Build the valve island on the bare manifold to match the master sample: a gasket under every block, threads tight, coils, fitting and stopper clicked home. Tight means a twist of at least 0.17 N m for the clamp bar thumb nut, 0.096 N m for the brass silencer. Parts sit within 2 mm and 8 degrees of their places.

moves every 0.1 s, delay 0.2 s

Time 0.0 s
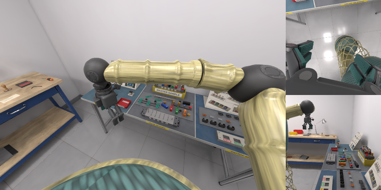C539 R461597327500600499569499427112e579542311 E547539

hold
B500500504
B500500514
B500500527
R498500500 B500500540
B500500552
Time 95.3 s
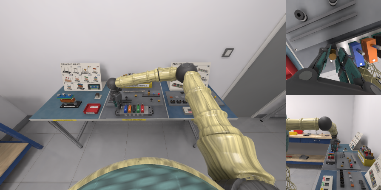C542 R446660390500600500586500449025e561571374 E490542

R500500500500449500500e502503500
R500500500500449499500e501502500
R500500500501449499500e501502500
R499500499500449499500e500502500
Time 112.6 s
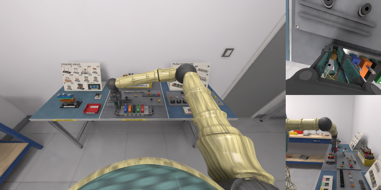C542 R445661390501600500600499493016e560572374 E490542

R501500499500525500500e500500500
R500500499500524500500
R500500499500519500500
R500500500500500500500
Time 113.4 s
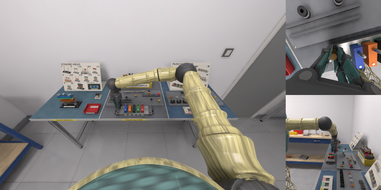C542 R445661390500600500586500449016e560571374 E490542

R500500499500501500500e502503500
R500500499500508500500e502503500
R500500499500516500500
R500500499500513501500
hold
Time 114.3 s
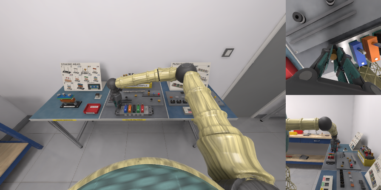C542 R445661390500600500577500436016e560571374 E490542

R500500500500500500500
R500498501
R500488500e501497500
R501475501500498500500e504490499
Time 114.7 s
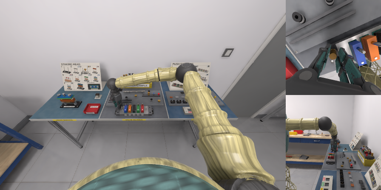C542 R445661390500600500577500436026e560571374 E490542

R510467506500488500500e511486498
R520466512500476500500e522484496
R530476519500465500500e528491496
R535489523499459499505e530500496
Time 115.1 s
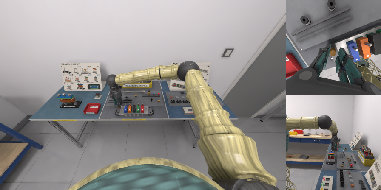C542 R446654391500600500579500438025e563568374 E490542

R536497525499457499500e528503496
R535500524500457499500e528504495
R535500523501457499500e529504494
R536500523500457499500e527505494
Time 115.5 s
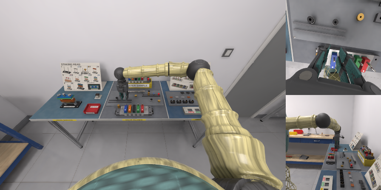C542 R459645399500600500599500487029e576566372 E490542

R536500524500458499500e525505494
R535500524500458499500e525503493
R535499524500457499500e523503493
R535499523500457499500e522504493
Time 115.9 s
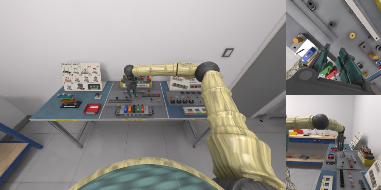C542 R477645411500600500583500556030e588568369 E490542

R536499524501457500500e521503493
R535501523501457500500e520504493
R536502523500457499500e520505492
R535505523500458499500e516506494
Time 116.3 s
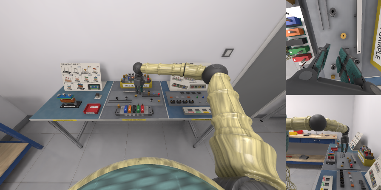C542 R492645421500600500533500594030e597570366 E490542

R535512523500458499500e515508494
R531518520501463499500e511510496
R520522513501476500500e508512497
R508519506500488500500
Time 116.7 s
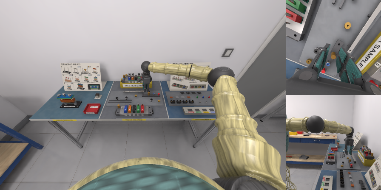C542 R507648431500600499470501595030e605573363 E490542

R502510502
R500502500501499500500
hold
hold
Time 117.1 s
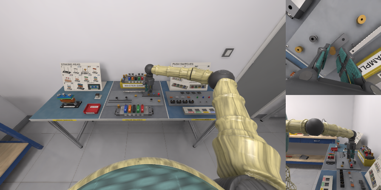C542 R513656435500600499449501586030e606576363 E490542

hold
hold
R498499500
hold
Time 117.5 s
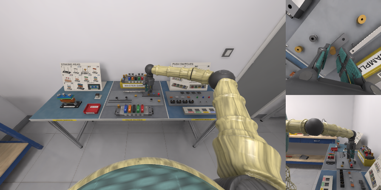C542 R513655435500600500449500586030e607576362 E490542

R499499500
hold
hold
R501507499500500499500
R501515498
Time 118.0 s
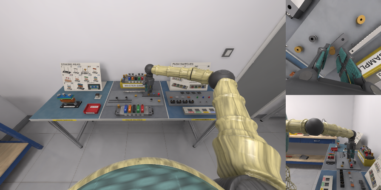C542 R513655435500600500449500586030e607576363 E490542

R501517498
R500513499
R500507499
hold
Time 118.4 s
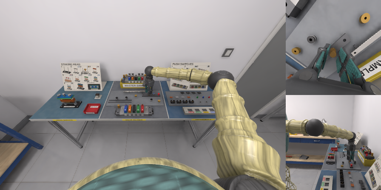C542 R513660435500600500449500586030e606577363 E490542

hold
R500500500500500500480
hold
hold
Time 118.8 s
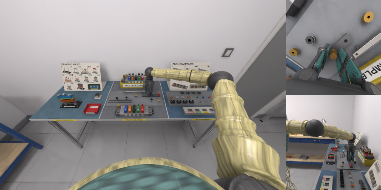C542 R513662435500600500449500586030e606578363 E490542

hold
hold
R499499500500500500493
hold
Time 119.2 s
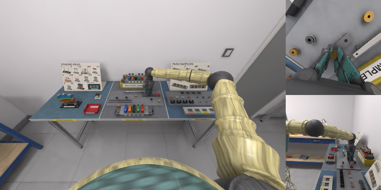C542 R513662435500600500449500586016e606578363 E490542

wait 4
R500499499
hold
hold
hold
